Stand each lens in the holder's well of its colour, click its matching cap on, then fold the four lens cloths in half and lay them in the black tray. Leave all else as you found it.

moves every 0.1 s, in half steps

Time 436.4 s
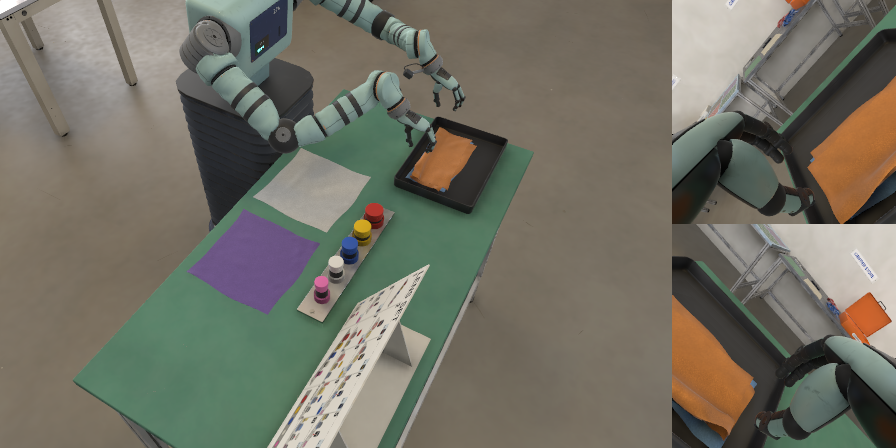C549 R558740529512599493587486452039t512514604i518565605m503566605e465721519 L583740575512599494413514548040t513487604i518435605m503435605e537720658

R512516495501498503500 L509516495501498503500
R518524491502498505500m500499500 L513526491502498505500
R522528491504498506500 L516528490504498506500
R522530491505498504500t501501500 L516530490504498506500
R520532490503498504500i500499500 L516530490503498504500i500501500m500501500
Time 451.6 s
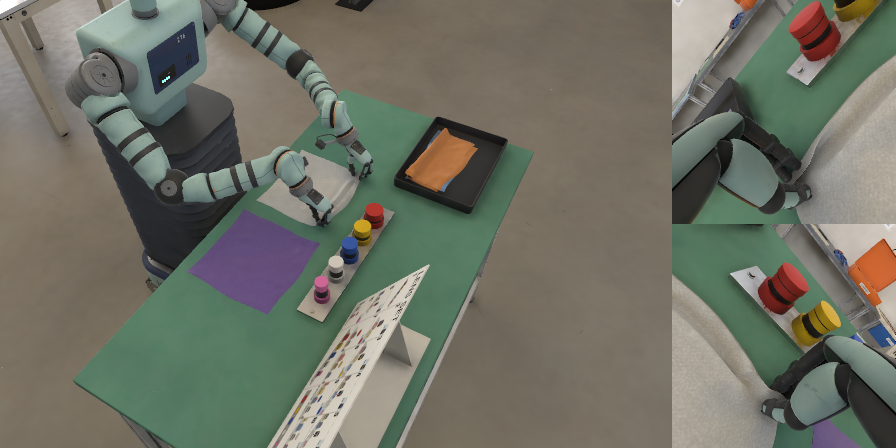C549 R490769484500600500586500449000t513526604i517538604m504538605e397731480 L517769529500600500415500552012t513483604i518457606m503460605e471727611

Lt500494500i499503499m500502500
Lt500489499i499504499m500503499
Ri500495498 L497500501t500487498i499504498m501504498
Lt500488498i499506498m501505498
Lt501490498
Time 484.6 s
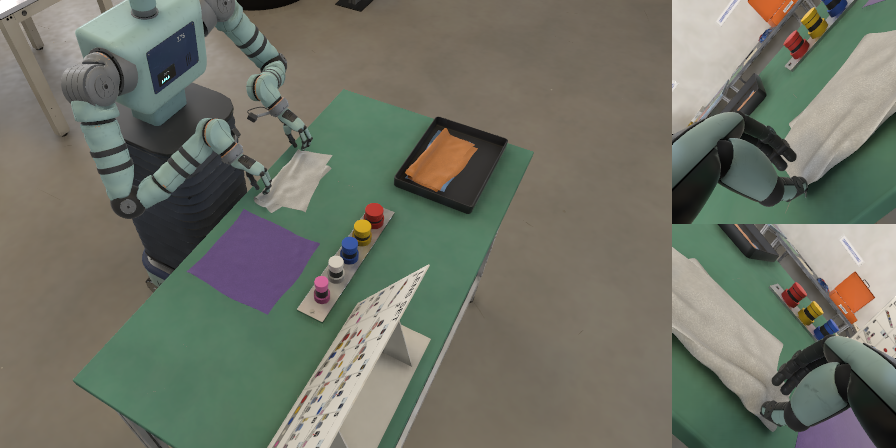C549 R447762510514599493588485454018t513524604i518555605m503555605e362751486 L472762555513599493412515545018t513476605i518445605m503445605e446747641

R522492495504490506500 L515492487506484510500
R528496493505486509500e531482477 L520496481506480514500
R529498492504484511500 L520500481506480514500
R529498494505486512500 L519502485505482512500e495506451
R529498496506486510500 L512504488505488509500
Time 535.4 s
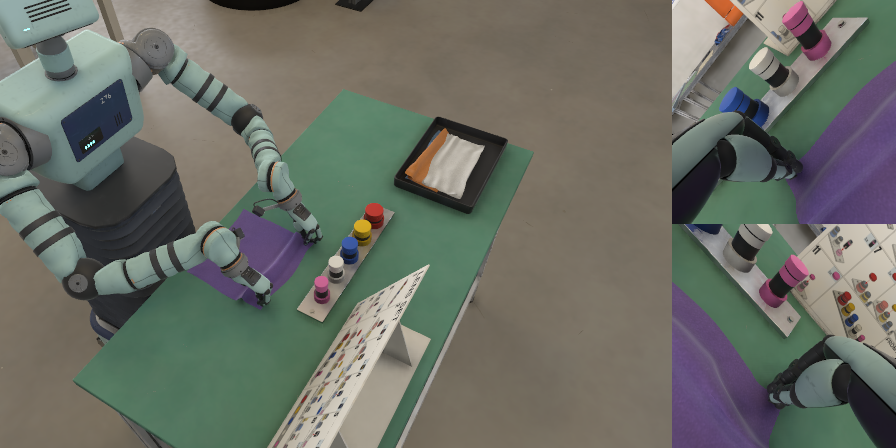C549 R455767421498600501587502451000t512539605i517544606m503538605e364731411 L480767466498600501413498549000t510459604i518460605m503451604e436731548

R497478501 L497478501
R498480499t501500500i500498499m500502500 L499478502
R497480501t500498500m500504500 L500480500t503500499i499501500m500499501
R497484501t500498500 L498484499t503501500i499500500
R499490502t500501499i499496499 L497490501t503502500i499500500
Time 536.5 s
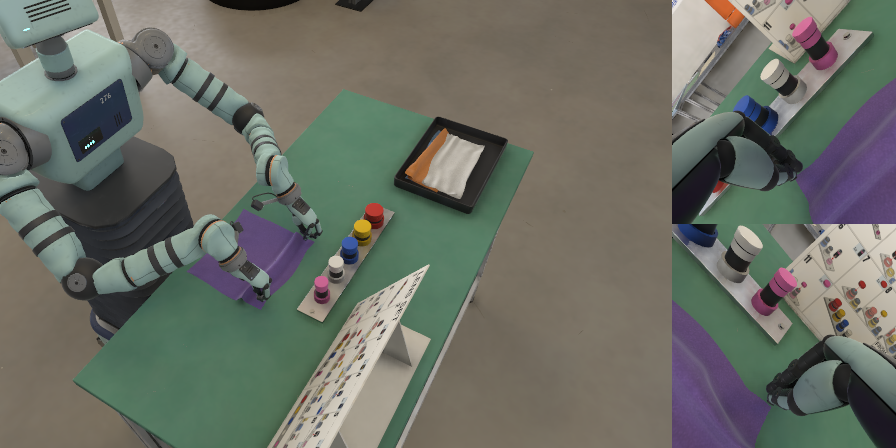C549 R455762421498600501587502451000t512537604i518543606m504540605e365729410 L480762466498600501413498549000t509461603i518459605m503450605e437730547

Rt500502499i500497499
Rt500503499
Lt502499499i500501500
hold
hold
Rt500502499i500499499 L498496499
hold
hold
Lt502499500
hold
Rt499502499
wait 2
Ri501501500m499502500
Li501500500
hold
Rt500502499
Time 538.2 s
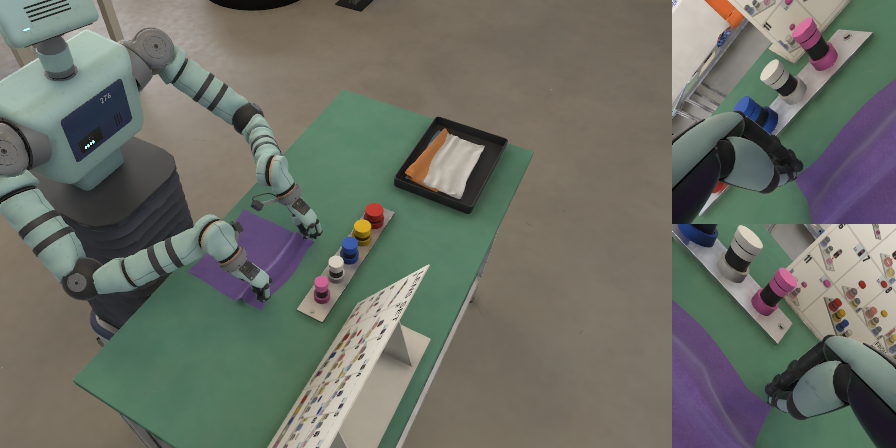C549 R455762421498600501587502451000t511536604i519541605m503541605e365729410 L480762466498600501413498549000t510461603i520460605m503450605e437730547

hold
R496496500t500501499 Lt502500500m500501500
Rt500499500i501504501m500502501 L496496503t502503500i500497500m500503500
R495496502t499492500i501510501m500506501 L495496502t502510501i500491501m501500500
R494496504t500492500i501511502 L495496502i500492501m500501500
R494496504t500493500i500511501m501507500 L495496502t501511501i500491501m500497500
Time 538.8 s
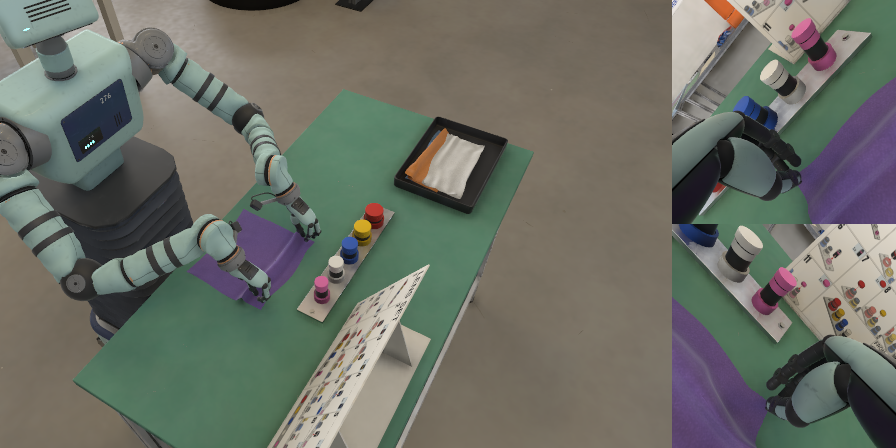C549 R454762421498600500587502451006t511529603i520549607m503547605e364730410 L480762466498600500413498549004t511469604i520452606m503451605e437730548

R493496505t501495501i499506500m501505500 L494496504t500506500m500498500e505494503
R493496505501502498500t501495501i499505499m501507500 L494494504t500506501i499493500m500495501
R494496504i499503499m500505500 L495494502t501503501i499496500
R494496504498500499500t501495500i499505499m500506500 L493496501t501505500i498495499m500494500
R494496504i499503500 L493496501t501503501m500496500
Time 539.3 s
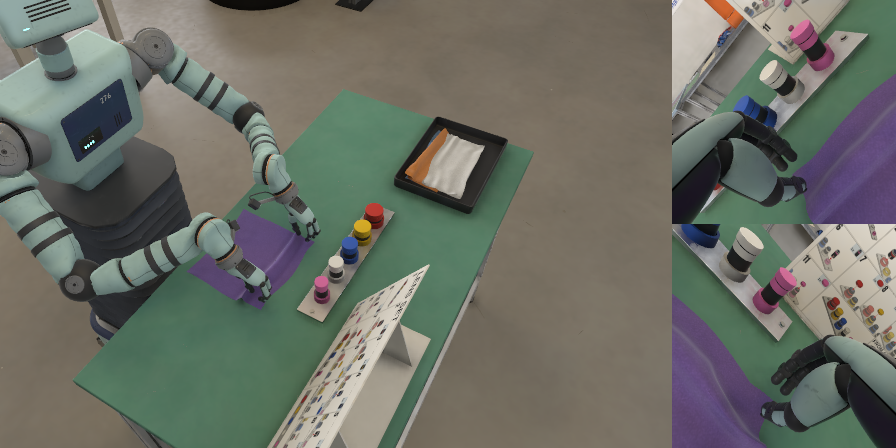C549 R453761422499600500587501451020t512523604i518556606m503555605e363730410 L478761467499600501413498549018t512476604i518445605m503445605e437730548

R494496504t500495500i499504500m500505500 L495496502499502497500t501505500i499496500m500496500
R494496504t500497500i500503500m500504500 L495494502i500496500m500497500
R493496505t500495501i500504500m500505500 L494494504t500505500i500495500m500495500
R493496505501502498500t501497500m500504500 L494496504t500504500i500495500
R496496505t501495500i500504500m500505500 L495496502t500504500m500496500
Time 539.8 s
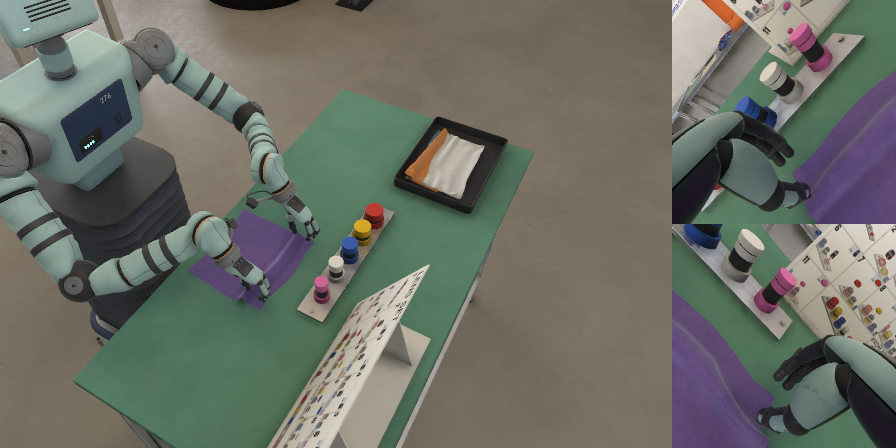C549 R452761423500600500587500450030t512518605i518561606m503561605e362731410 L477761467500600500413500550029t512481605i518440605m503439605e437730549

R494496504i500504500m500504500 L495496502t500504500i500496500m500496500
R494496504t500496500i500504500m500504500 L495496502t500505500i500496500m500496500
R494496504498500499500t500497500i500504500m500504500 L495496502i500495500m500495500
R493496505t500495500i500504500m500504500 L492496503t500504500
R493496505i500505500m500505500 L492494503t500504500i500496500m500496500
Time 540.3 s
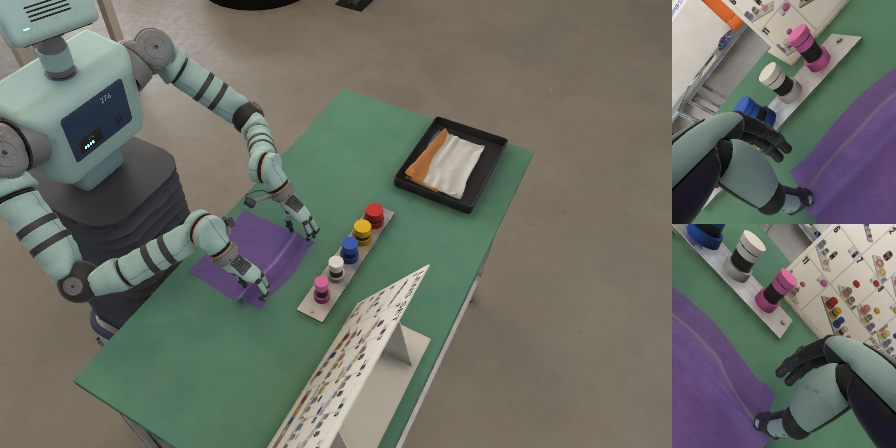C549 R450761424500600500587500450042t513512604i518567606m503567605e361732410 L476761467500600500413500550042t512487605i518433605m503433605e436731550

R494496504t500495500 L495494502499500497500t500505500i500496500m500496500
R494496504t500495500i500503500m500504500 L495496502t500505500m500495500
R494496504t500495500i500504500m500504500 L495496502500502500500t500504500i500496500
Rt500492500i500508500m500508500 Lt501509500i500492500m500492500
R496496503 L497496501
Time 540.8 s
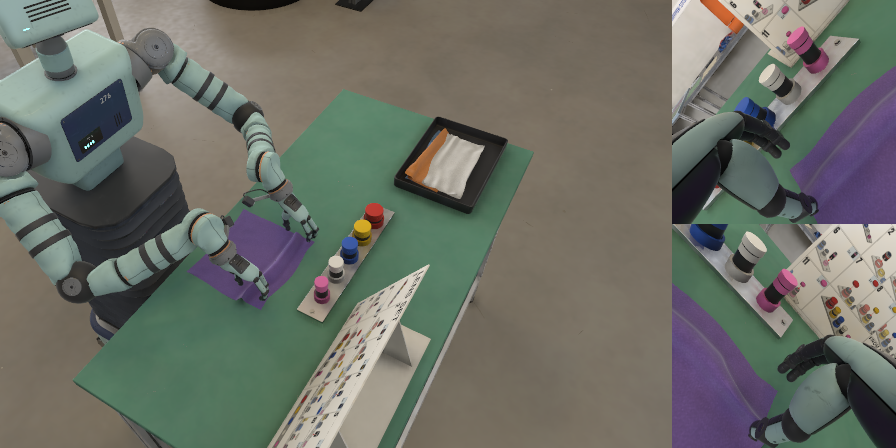C549 R450761425500600500587500450058t513504605i518575606m503575605e361733410 L475760467500600500414500550057t512495605i518426605m503425606e436731550

hold
Li500498500
Lt500501500
R498498499 L497498501
R498502499 L497502501
R497508501 L497508501
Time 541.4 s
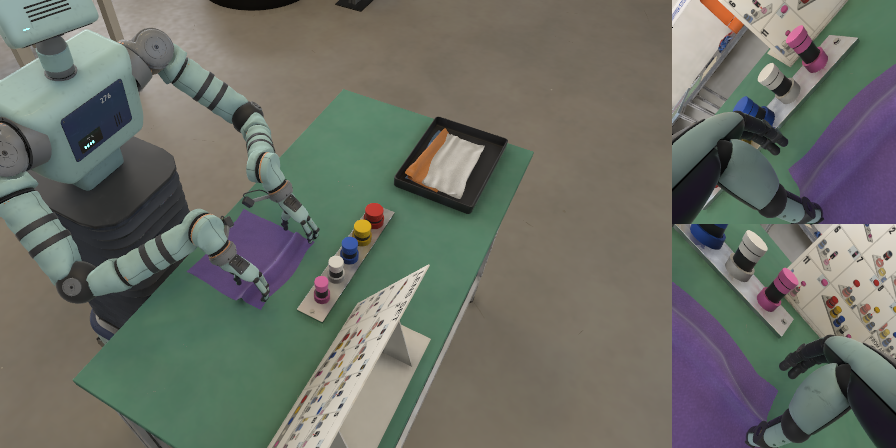C549 R449761425500600500587500450064t513501604i518578606m503578605e360733410 L475761467500600500414500550065t513500605i518422605m503422605e436731550

R499514502 L499514502
R499518502 L499518502
R497520501 L497518501
R497516501 L497516501
R497512501 L497514501
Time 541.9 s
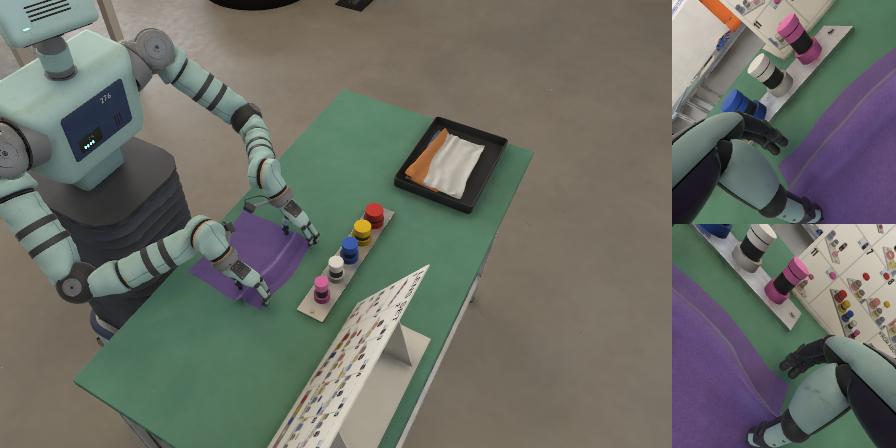C549 R449767425500600500587500450064t513501604i518578606m503578605e359734411 L475766468500600500414500550065t513500605i518422605m503422605e435733551

R497510501 L497510501
R499508502 L497506501
R500504500 L497504501
L499502502
R497500501
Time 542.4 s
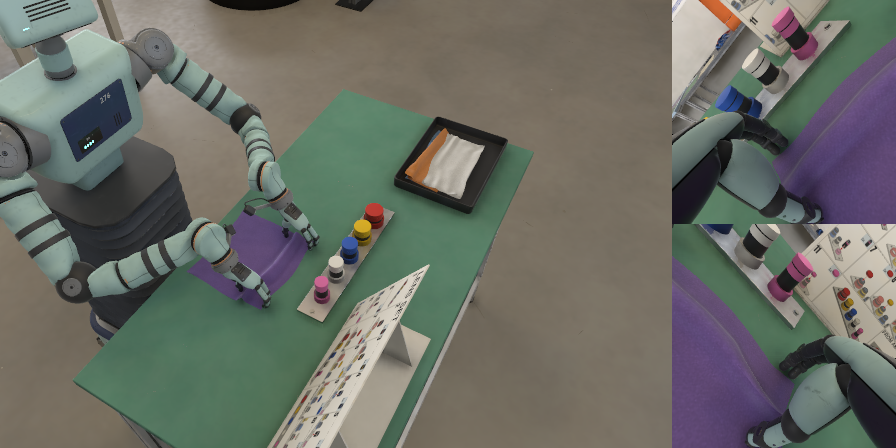C549 R449769425501600500587499450064t513501604i518578606m503578605e359735411 L475769468500600500414500550065t513500605i518422605m503422605e434734551

L500498500
Rt500504500i500498500m500496500 Lt500497500i500503500m500503500
Rt500505500i500497500m500495500 Lt500496500i500505500m500505500
hold
Rt500506500i500497499m500495500 Lt500496500i500505500m500505500
Rt500506500i500497499m500495500 Lt499496500i500505500m500505500
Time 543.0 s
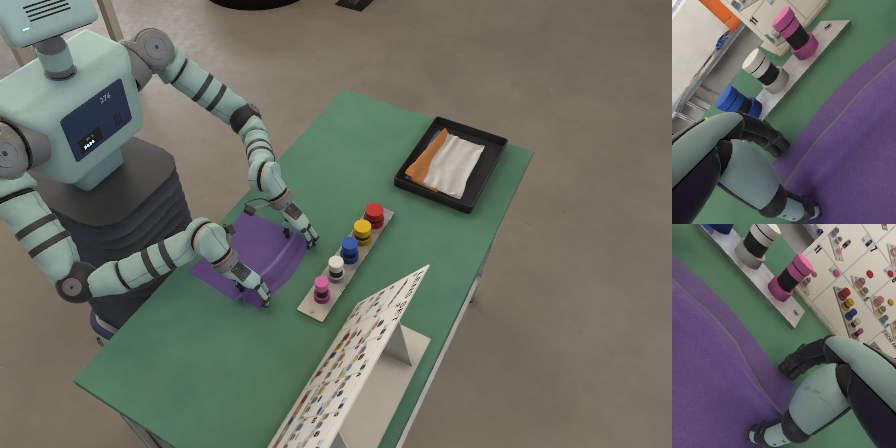C549 R449769425500600500587500450059t512503604i518574605m503576605e359735411 L475769468500600500414500550057t513497605i518428605m503426605e434734551

Rt500506500i500496500m500495500 Lt499496500i500505500m500505500
Rt500506500i500494500m500495500 Lt500496500i500505500m500505500
Rt500506500i500494500m500495500 Lt500496500i500505500m500505500
Rt500506500i500495500m500495500 Lt500495500i500505500m500505500
Rt500506500i500495500m500495500 Li500505500m500505500
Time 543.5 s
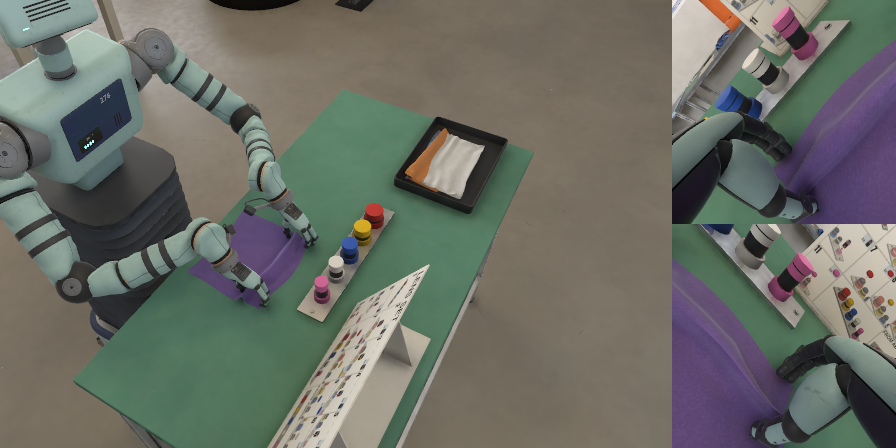C549 R449769425500600500587500450050t512506604i518567605m503571605e359735411 L475769468500600500414500550047t513493605i518435605m503433605e434734551

Ri500495500m500495500 Lt500495500i500505500m500505500
Rt500506500i500495500m500495500 Lt500495500i500505500m500505500
Ri500495500m500495500 Lt500495500i500505500m500505500
Rt500506500i500495500m500495500 Lt500495500i500505500m500505500
R498502499i500495500m500495500 Lt500495500i500506500m500505500
